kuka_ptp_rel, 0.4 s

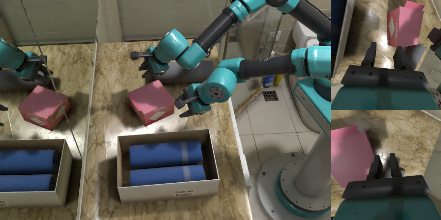R joints -3 44 80 -61 43 31, 826 -325 136, 46 -31 -83, 6 -93 37, 22. L joints -30 50 81 -25 24 49, 758 -111 139, 48 -37 -80, -4 -92 40, 45. Camera 1064 587 1093, -20 -58 -79, -94 34 -1

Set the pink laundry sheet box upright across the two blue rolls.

R: PTP_REL {A1 1.78, A2 2.74, A3 -12.74, A4 23.85, A5 9.43, A6 -19.14}
L: PTP_REL {A1 -0.25, A2 2.56, A3 -4.01, A4 2.83, A5 1.33, A6 -2.65}
